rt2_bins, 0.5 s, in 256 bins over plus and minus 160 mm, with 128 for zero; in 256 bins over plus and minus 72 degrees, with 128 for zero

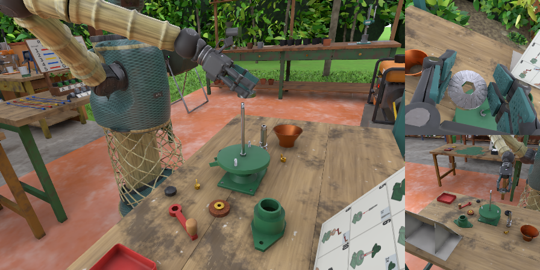R 833 -120 287, 76 30 -57, 36 -93 -1, 57. Base. Camera 1207 -730 453, -63 66 -41, 74 66 -8

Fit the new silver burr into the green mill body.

0 149 75 133 129 128 115 147 128 128 128
